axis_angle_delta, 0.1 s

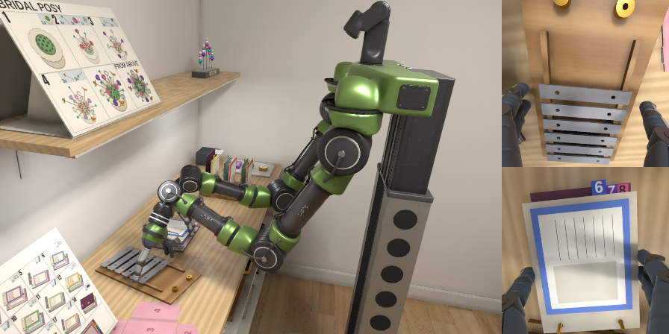R 631 -22 40, 1 -11 -99, -100 0 -1, 126, tips 0 -73 145, 12 71 147, -12 71 147. L 602 207 43, 7 -1 -100, 26 97 0, 126, tips 0 79 143, 12 -77 144, -12 -77 144. Base. Camera 155 1094 760, 17 -92 -36, -98 -20 6

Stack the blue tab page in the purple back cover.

right position: 0.0 0.0 -1.7; gripper: 11.2; thumb: 0.0 0.7 0.3; index: 0.0 -0.6 0.2; middle: 0.0 -0.5 0.2
left position: 0.0 0.0 -1.4; rotation: 0.98 0.18 0.00 0.4; thumb: 0.0 0.0 0.0; index: 0.0 -0.1 0.0; middle: 0.0 0.0 0.0
base: 0.0 0.0 0.0
